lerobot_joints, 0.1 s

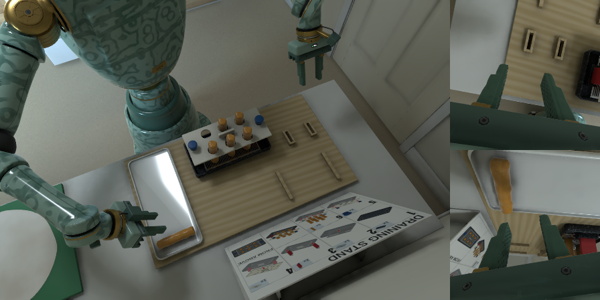R joints 66 57 -64 76 127 -75 -60, 566 -326 104, 22 55 -80, -97 10 -20, 38. L joints 57 49 -40 105 92 -105 -128, 562 277 181, 42 -15 -89, -33 -94 0, 44. Torso joints 318. Base. Camera 843 -305 912, -34 28 -89, 68 73 -3
{"right_j1.pos": 65.5, "right_j2.pos": 57.4, "right_j3.pos": -63.6, "right_j4.pos": 76.3, "right_j5.pos": 126.7, "right_j6.pos": -75.5, "right_j7.pos": -59.5, "right_grip.pos": 35, "left_j1.pos": 56.8, "left_j2.pos": 48.7, "left_j3.pos": -39.5, "left_j4.pos": 105.0, "left_j5.pos": 91.9, "left_j6.pos": -104.7, "left_j7.pos": -127.6, "left_grip.pos": 40, "t1.pos": 318.5, "forward.pos": 0.0, "left.pos": 0.0, "turn_left.pos": 0.0}

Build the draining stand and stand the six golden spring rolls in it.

{"right_j1.pos": 64.7, "right_j2.pos": 53.3, "right_j3.pos": -61.8, "right_j4.pos": 60.9, "right_j5.pos": 136.1, "right_j6.pos": -80.2, "right_j7.pos": -61.6, "right_grip.pos": 35, "left_j1.pos": 56.8, "left_j2.pos": 48.7, "left_j3.pos": -39.5, "left_j4.pos": 105.0, "left_j5.pos": 91.9, "left_j6.pos": -104.7, "left_j7.pos": -127.6, "left_grip.pos": 40, "t1.pos": 318.5, "forward.pos": 0.0, "left.pos": -0.1, "turn_left.pos": 0.0}
